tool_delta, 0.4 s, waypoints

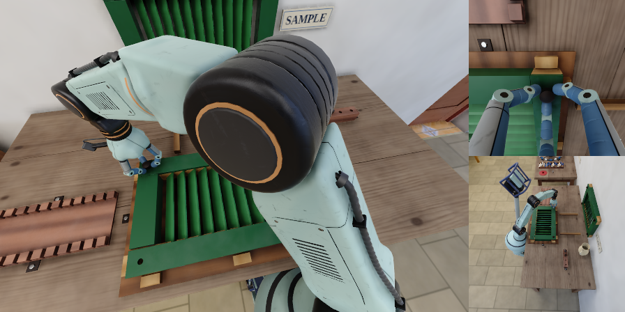R -268 454 272, 0 100 0, 32 0 95, 23, tips 0 -19 146, 18 9 146, -17 9 146. Base. Head -11 56. Camera 517, 0 83 56, 100 0 0

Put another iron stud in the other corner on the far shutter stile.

R500500482500500500499t500500500i500500500m500500500
